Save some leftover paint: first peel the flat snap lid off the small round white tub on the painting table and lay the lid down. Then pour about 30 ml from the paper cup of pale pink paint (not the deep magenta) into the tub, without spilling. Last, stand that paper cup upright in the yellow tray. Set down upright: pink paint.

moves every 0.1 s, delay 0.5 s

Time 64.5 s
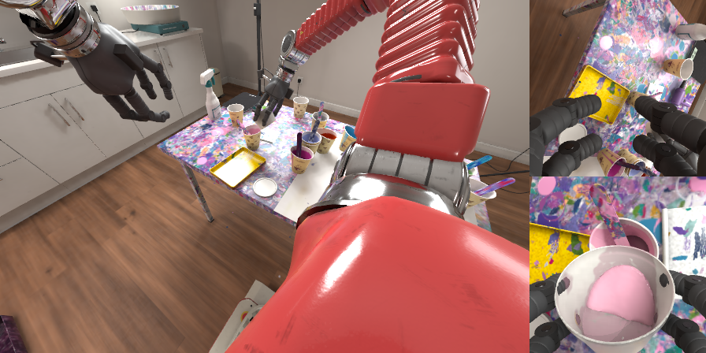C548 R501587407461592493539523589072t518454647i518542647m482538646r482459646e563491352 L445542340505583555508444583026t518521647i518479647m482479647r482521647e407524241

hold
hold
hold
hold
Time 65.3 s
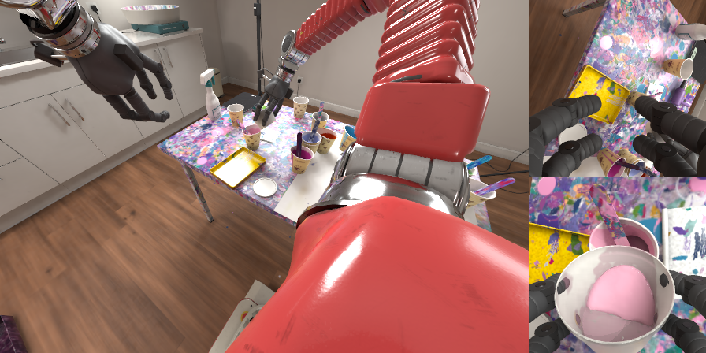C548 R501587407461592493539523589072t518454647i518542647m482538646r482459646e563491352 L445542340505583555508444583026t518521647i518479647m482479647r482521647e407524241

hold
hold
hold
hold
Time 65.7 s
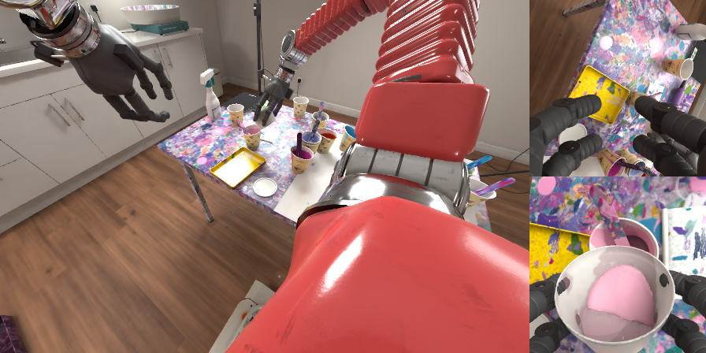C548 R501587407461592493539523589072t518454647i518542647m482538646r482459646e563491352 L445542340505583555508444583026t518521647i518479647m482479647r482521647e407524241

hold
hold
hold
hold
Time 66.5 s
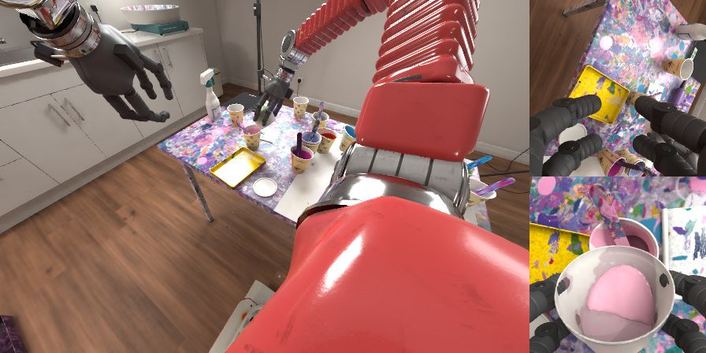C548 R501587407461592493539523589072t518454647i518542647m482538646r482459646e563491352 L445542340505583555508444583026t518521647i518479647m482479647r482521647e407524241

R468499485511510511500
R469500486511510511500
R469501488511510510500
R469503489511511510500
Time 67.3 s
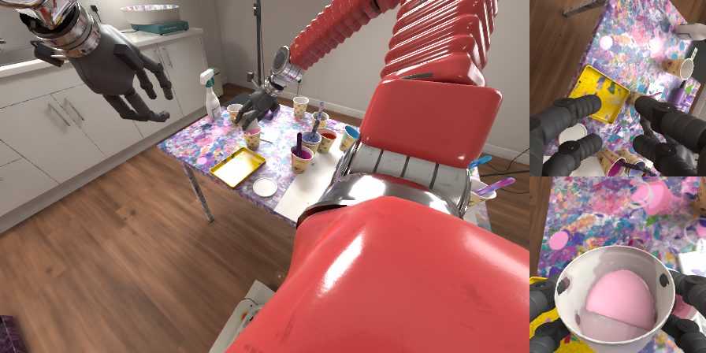C548 R483587400444580519551515585072t518454647i518542647m482538646r482459646e565487348 L445542340505583555508444583026t518521647i518479647m482479647r482521647e407524241

R474521505511512505500e464532524
R477524511510512504500e469540524
R481528513509512504500e464541520
R482532513508511503500
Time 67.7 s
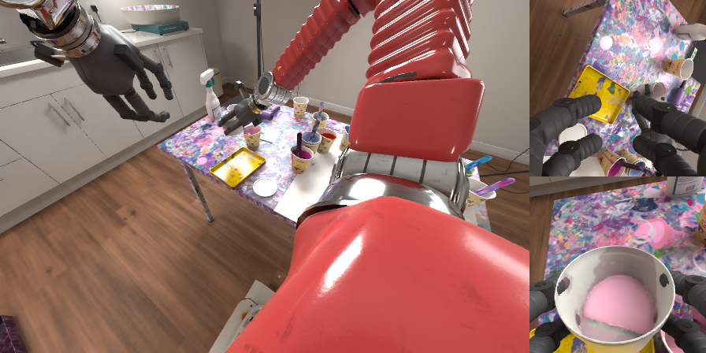C548 R469590397439567542563509577072t518454647i518542647m482538646r482459646e552486352 L445542341505583555508444583026t518521647i518479647m482479647r482521647e407524241

R485532509506509502500
R491529505504505502500
R496522503502502501500
R499516502
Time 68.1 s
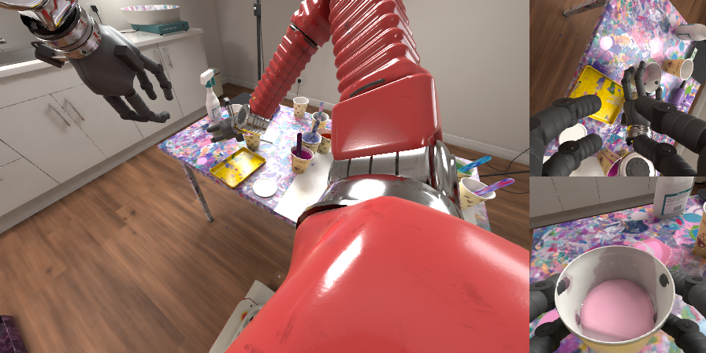C548 R458599400444554563576503565072t518454647i518542647m482538646r482459646e536498361 L445542341505583555508444583026t518521647i518479647m482479647r482521647e407524241

R500509501
hold
hold
R501499499
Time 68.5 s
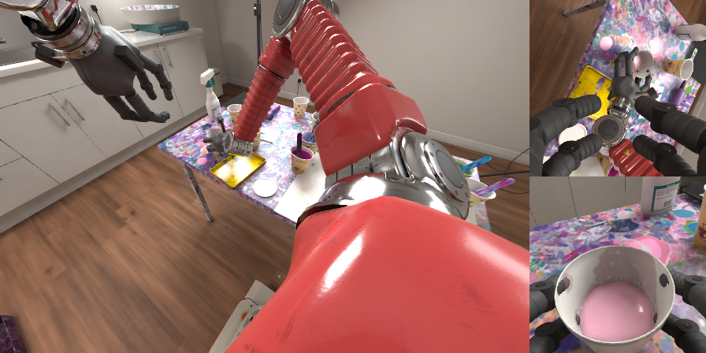C548 R452613404451546575584500555072t518454647i518542647m482538646r482459646e520513365 L445542341505583555508444583026t518521647i518479647m482479647r482521647e407524241

hold
hold
hold
hold
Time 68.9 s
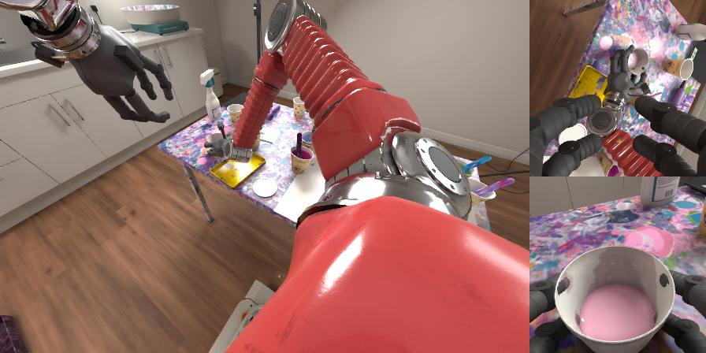C548 R451618405452545575584500554072t518454647i518542647m482538646r482459646e517517366 L445542341505583555508444583026t518521647i518479647m482479647r482521647e407524241

hold
hold
hold
hold
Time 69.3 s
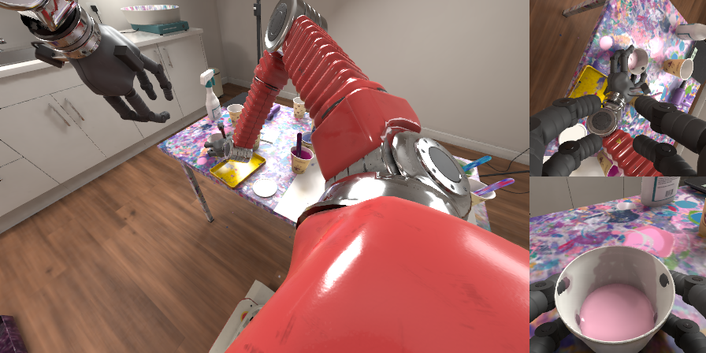C548 R451618405452545575584500554072t518454647i518542647m482538646r482459646e517517366 L445542341505583555508444583026t518521647i518479647m482479647r482521647e407524241

hold
hold
hold
hold
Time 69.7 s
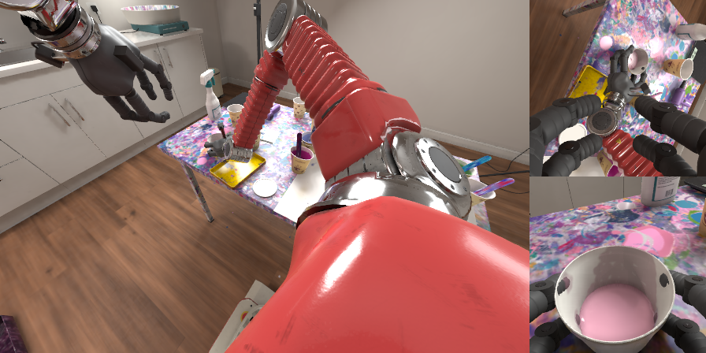C548 R451618405452545575584500554072t518454647i518542647m482538646r482459646e517517366 L445542341505583555508444583026t518521647i518479647m482479647r482521647e407524241

hold
hold
hold
Rt500504500i500491499m500492499r500509499
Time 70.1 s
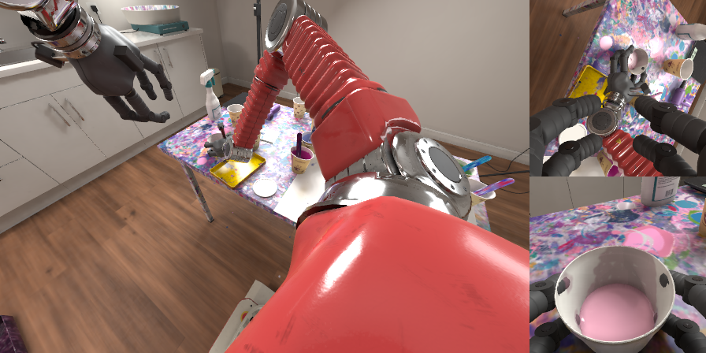C548 R451618405452545575584500554072t518454647i518542647m482538646r482459646e517517366 L445542341505583555508444583026t518521647i518479647m482479647r482521647e407524241

Rt500501500i500499500m500499500r500501500
Rt500499500i500501500m500501500r500499500
hold
Rt500499500i500501500m500501500r500499500
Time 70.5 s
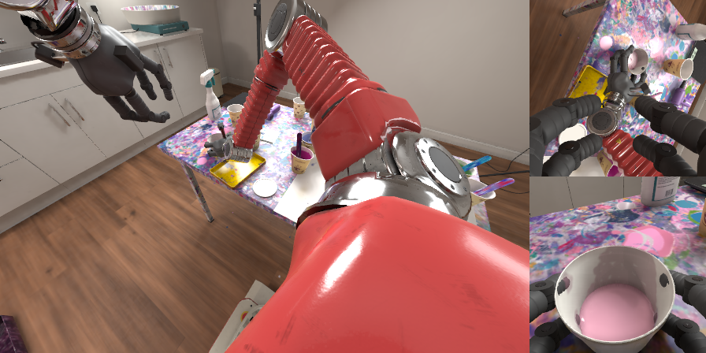C548 R451618405452545575584500554072t518454647i518542647m482538646r482459646e517517366 L445542341505583555508444583026t518521647i518479647m482479647r482521647e407524241

Rt500499500m500501500r500499500
Rt500495500i500504500m500505500r500496500
Rt500492500i500509500m500511500r500490500
Rt500490500i500511500m500515500r500488500
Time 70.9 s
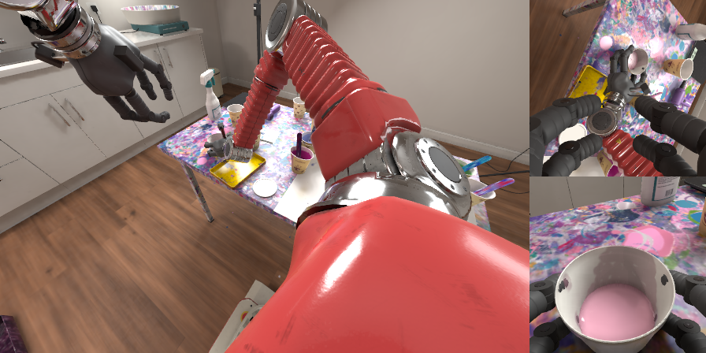C548 R451618405452545575584500554074t518453647i518543647m482540646r482458646e517517366 L445542341505583555508444583026t518521647i518479647m482479647r482521647e407524241

Ri500510500m500512500r500490500
Rt500497500
Rt500501500m500503500
Ri500501500
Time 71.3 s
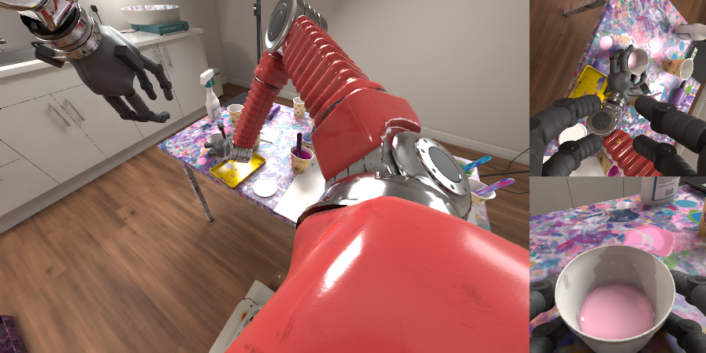C548 R451618405452545575584500554078t518451647i518545647m482541646r482456646e517517366 L445542341505583555508444583026t518521647i518479647m482479647r482521647e407524241

hold
R502494497
R505484493
R508473488
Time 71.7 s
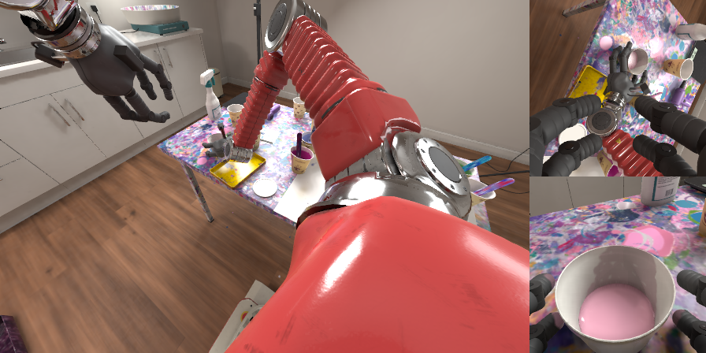C548 R451618405452545575584500554099t518442647i518556647m482556647r482444647e517517366 L445542341505583555508444583026t518521647i518479647m482479647r482521647e407524241

R510465484
R515461484500504500500e524473494
R521462486499509500500e532480496
R527466489498515499500e527482495
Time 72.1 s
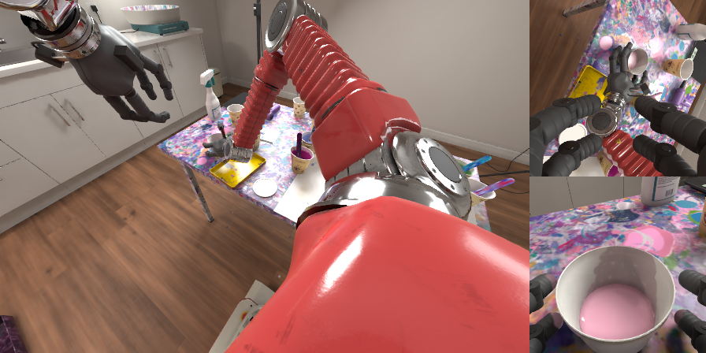C548 R451617404452545575584500554098t518443647i518557647m482557647r482444647e517517366 L445542341505583555508444583026t518521647i518479647m482479647r482521647e407524241

R530473494497520499500e514485494
R531482496496524498500
R531489496496525498500
R529495495496524499500
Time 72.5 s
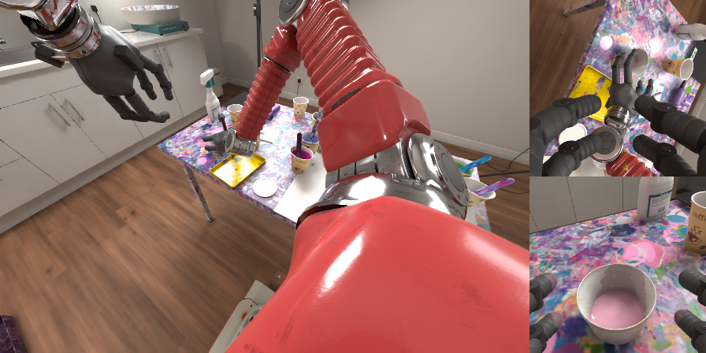C548 R456603399453545576585500553098t518443647i518557647m482557647r482444647e525506364 L445542341505583555508444583026t518521647i518479647m482479647r482521647e407524241

R527499495496523500500
R523502496497520500500
R517503496498516500500
R512502497498511500500
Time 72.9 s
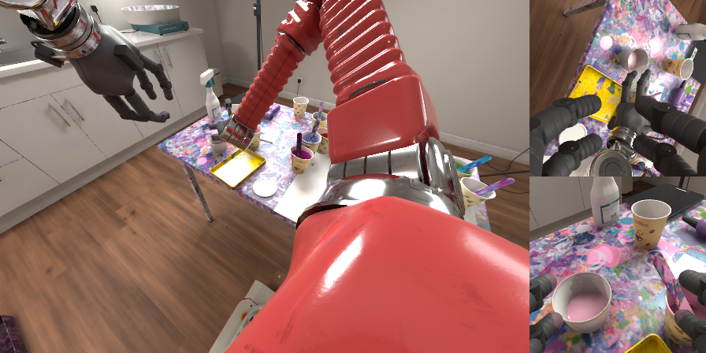C548 R469592396476550583596500528098t518443647i518557647m482557647r482444647e533499362 L445542341505583555508444583026t518521647i518479647m482479647r482521647e407524241

R506500499499505500500
hold
hold
R500498499
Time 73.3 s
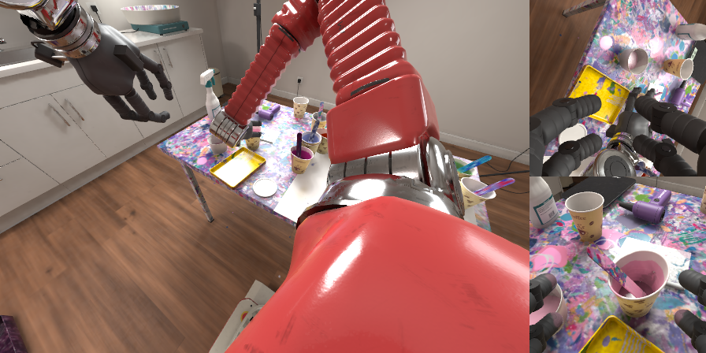C548 R481592394504555584600500495098t518443647i518557647m482557647r482444647e531498361 L445542341505583555508444583026t518521647i518479647m482479647r482521647e407524241

R501504501t500503500i500498500m500497500r500503500
R502516506t500505500i500496500m500495500r500505500
R503529513i500496500r500505500e491521508
R504537521t500503500i500496500m500496500e491527510
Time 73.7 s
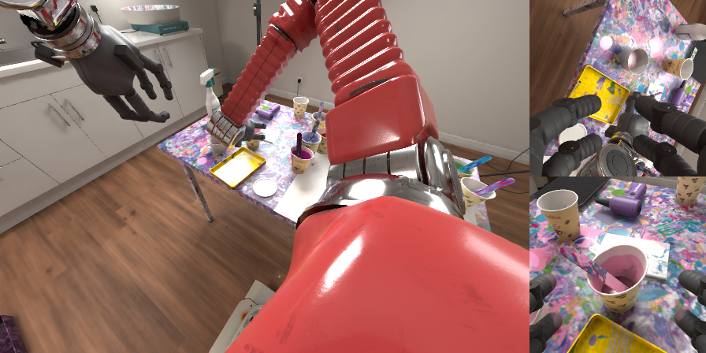C548 R485593393512556582599500485098t518443647i518557647m482557647r482444647e530498361 L445542341505583555508444583026t518521647i518479647m482479647r482521647e407524241

R505536525500500500500t500499500i500498500r500503500e492526509
R505527524t500503500i500492500m500492500r500509500e495519506
R504518521t500499500i500498500m500499500r500501500e498514504
R503511517t500502500i500497500m500498500r500502500e501510503
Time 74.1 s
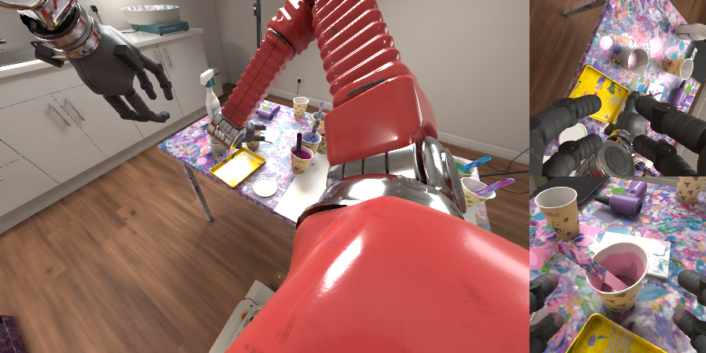C548 R485596394512556582599500485094t518446647i518556647m482554647r482446647e529500362 L445542341505583555508444583026t518521647i518479647m482479647r482521647e407524241

R503506513t500500499i500502500m500503500r500496500e502506502
Rt500501500m500503500e502503501
hold
hold
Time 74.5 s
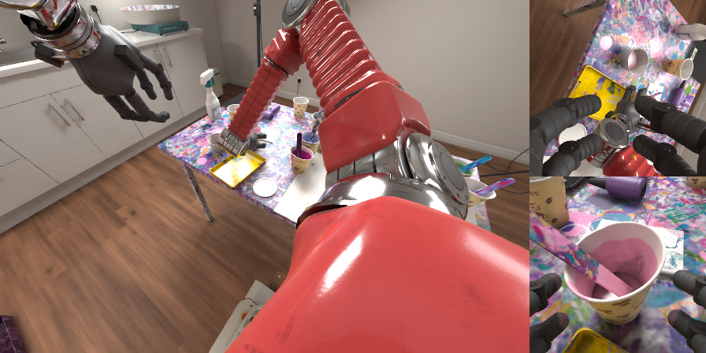C548 R486611404513556582599500485087t518448647i518551647m482550647r482451647e525511365 L445542340505583555508444583026t518521647i518479647m482479647r482521647e407524241

hold
Rt500504500i500497500m500497500r500503500
Rt500508500i500494500m500493500r500507500
Rt500510500i500491500m500490500r500510500
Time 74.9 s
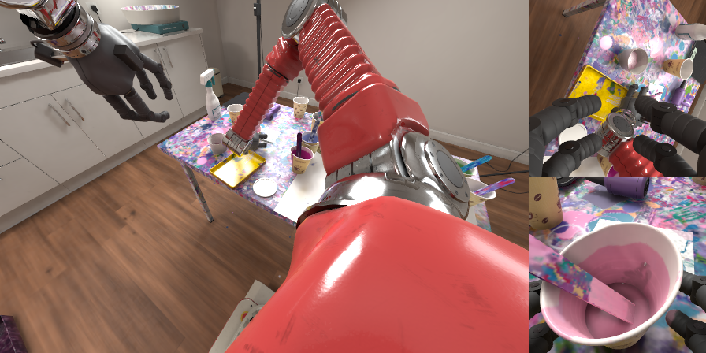C548 R487615410513556582599500485084t518449646i518550647m482550647r482451647e525513366 L445542340505583555508444583026t518521647i518479647m482479647r482521647e407524241

Rt500509500i500489500m500489500r500511500
Rt500506500i500488500m500489500r500512500
Rt500505500i500488500m500488500r500512500
Rt500500499i500499500m500497500r500503500
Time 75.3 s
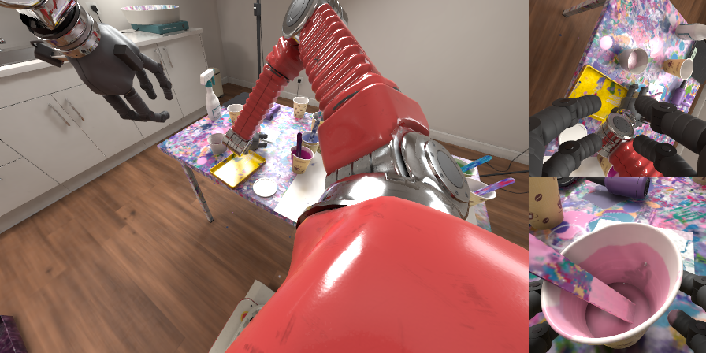C548 R487615410512556582599500485084t518450647i518550647m482551647r482450647e526513366 L445542340505583555508444583026t518521647i518479647m482479647r482521647e407524241

Rt500504499i500494499m500497499r500504499
Rt500509499i500488498m500492498r500510498
Rt500511499i500483497m500487497r500514497
R500496500m500488498
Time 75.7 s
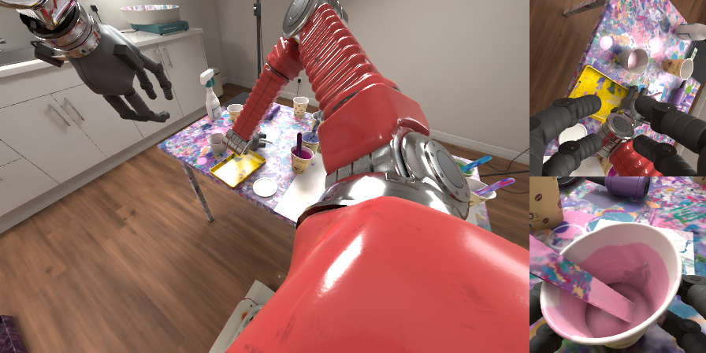C548 R487615410512556582599500485063t518461647i518540647m482539647r482462647e526513366 L445542340505583555508444583026t518521647i518479647m482479647r482521647e407524241

R500491500t500512498i500481496m500485497r500516497
R500484498500499500500r500516497
R500477496500497500500i500482497r500516497
R497473493500493500500t500511498i500482497m500485497r500516497
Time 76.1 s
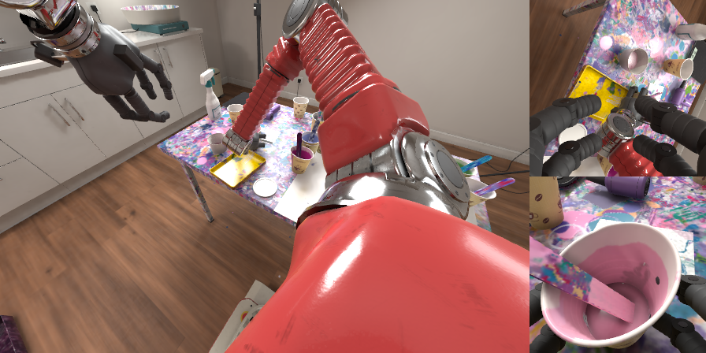C548 R487615410512556582599500485060t518462646i518538647m482534646r482464646e526513366 L445542340505583555508444583026t518521647i518479647m482479647r482521647e407524241

R493474487500487500500
R491478483501483500500
R491483483501482500500e520490495
R490487483500482500500e521492496
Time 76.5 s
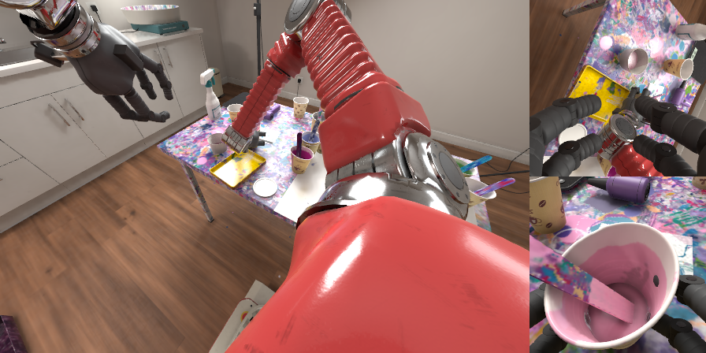C548 R487612410512556582599500486055t518465646i518536646m482532646r482467646e527511366 L445542340505583555508444583026t518521647i518479647m482479647r482521647e407524241

R491488483500482500500e521492495
R491489483500482500500e521492495
R492491484500482500500t500511498i500482497m500486497r500516497
R494492485500482500500
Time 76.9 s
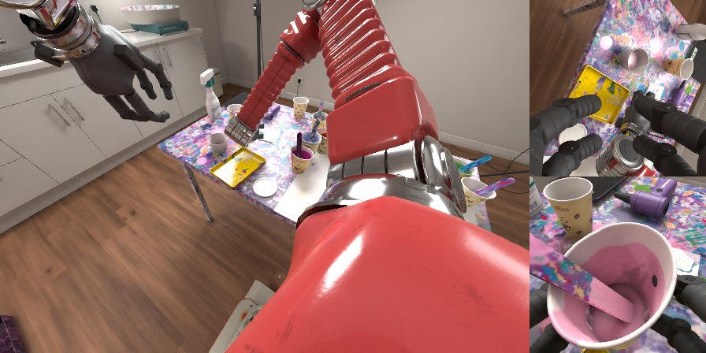C548 R484601405497556583600500504053t518466646i518535646m482531646r482468646e535503363 L445542341505583555508444583026t518521647i518479647m482479647r482521647e407524241

R495495485500481500500
R496497485500481500500
R498499486500482500500
R499500486500482500500
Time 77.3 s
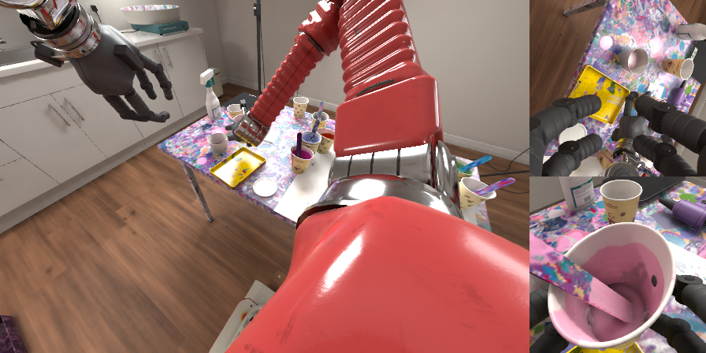C548 R479597397474556579595500531053t518467646i518535646m482531646r482468646e545500361 L445542341505583555508444583026t518521647i518479647m482479647r482521647e407524241

R500502487500482500500
R501504488500481500500
R502506488500481500500
R503508488500482500500
